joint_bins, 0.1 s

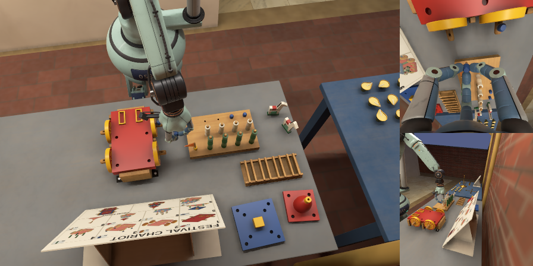R joints -10 18 114 -1 40 -131, 413 81 127, -1 1 -100, -79 61 1, 9, tips 0 -15 146, 13 8 146, -7 4 143. Torso joints 261. Base. Camera 854 90 968, -45 7 -89, 16 99 -1

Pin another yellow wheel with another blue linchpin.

136 132 122 130 130 109 0 128 128 128 128 128 128 128 128 128 128 128 128 128
